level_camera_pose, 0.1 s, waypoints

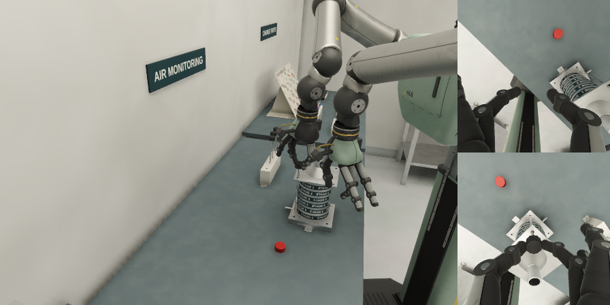R 216 454 875, -3 100 7, -47 -8 88, 19, tips 0 -19 144, 23 77 145, 0 18 146, -23 78 145. L 279 445 713, 1 100 1, -40 -1 92, 40, tips 0 30 145, 23 -103 129, 0 -27 146, -23 -103 129. Base. Camera 681, 0 43 90, 100 1 0
R554613469497600507453492588019t500500500i500500500m500500500r500500500 L570611428501600501460499592040t500500500i500500500m500500500r500500500 B500500500

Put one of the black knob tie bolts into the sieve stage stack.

R554614469499600508453492588005t500517494m500473487r500501500 Lm500499500
